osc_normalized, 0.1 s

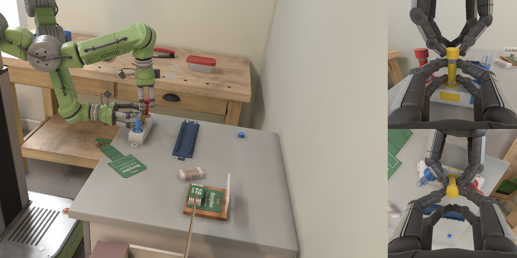R 576 -16 115, 11 3 -99, -30 95 0, 18, tips 18 -17 146, 18 17 147, -18 6 143, -18 -6 143. L 556 -22 68, 99 17 0, 17 -99 0, 12, tips 18 13 146, 18 -14 146, -18 -14 146, -18 13 146. Base. Camera 841 -1114 679, -7 87 -50, 98 14 11

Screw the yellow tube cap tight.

[0.003, -0.020, 0.000, -0.004, -0.007, -0.330, 0.95, 0.000, 0.000, 0.000, 0.000, 0.000, 0.000, 0.000, 0.000, 0.000, 0.000, 0.000, 0.000, 0.000, 0.000, 0.000, 0.000, 0.000, 0.000, 1.00, 0.000, 0.000, 0.000, 0.000, 0.000, 0.000, 0.000, 0.000, 0.000, 0.000, 0.000, 0.000, 0.000, 0.000, 0.000]
